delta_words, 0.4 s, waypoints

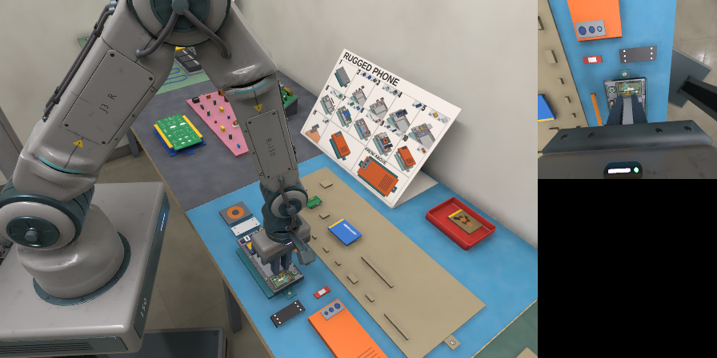R 23 660 442, -1 100 0, -85 0 -53, 14. Base. Camera 1523, 0 68 74, 100 0 0

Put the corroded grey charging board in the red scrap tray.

R left 1 down 13 away 1 B500500500
